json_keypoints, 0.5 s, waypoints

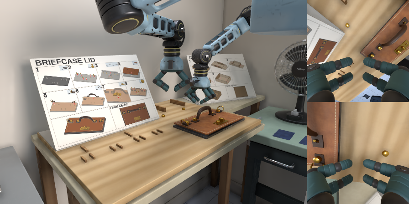R 424 -126 52, -1 0 -100, 99 16 -1, 19, tips 19 -18 109, 19 18 109, -19 18 109, -19 -18 109. L 391 101 148, 0 0 -100, -78 -62 0, 19, tips 19 18 109, 19 -18 109, -19 -18 109, -19 18 109. Base. Camera -135 660 314, 72 -64 -26, -67 -75 -1
{"right": {"points": [425.3, -126.0, 172.2, 404.8, -128.9, 52.3, 443.4, -122.8, 52.0], "thumb": [18.6, -17.6, 108.8], "index": [18.6, 17.7, 108.8], "middle": [-18.6, 17.9, 108.8], "ring": [-18.6, -18.1, 108.7]}, "left": {"points": [391.1, 100.9, 268.4, 375.9, 89.1, 148.3, 406.5, 113.5, 148.5], "thumb": [18.6, 17.7, 108.6], "index": [18.6, -17.6, 108.6], "middle": [-18.6, -17.5, 108.9], "ring": [-18.6, 17.8, 109.1]}, "base": [0.0, 0.0, 0.000]}

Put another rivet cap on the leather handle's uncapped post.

{"right": {"points": [499.8, -111.0, 150.1, 481.6, -116.9, 30.0, 518.6, -104.1, 30.2], "thumb": [18.6, -17.7, 108.9], "index": [18.6, 17.8, 108.8], "middle": [-18.6, 18.1, 108.7], "ring": [-18.6, -18.1, 108.6]}, "left": {"points": [390.3, 100.5, 268.9, 374.9, 88.6, 148.8, 405.9, 113.1, 148.9], "index": [18.6, -17.8, 108.7], "middle": [-18.6, -17.8, 109.0], "ring": [-18.6, 17.6, 109.0]}}
